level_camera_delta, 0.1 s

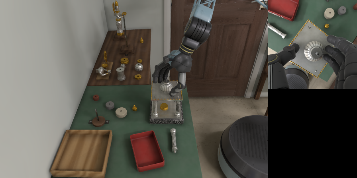R 97 627 797, -43 90 -8, -46 -14 87, 72, tips 0 -49 176, 30 46 178, 0 46 178, -30 46 178. Camera 808, -5 62 78, 100 8 0

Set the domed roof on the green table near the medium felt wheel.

R500501500501500501493t500505500i500495500m500495500r500495500
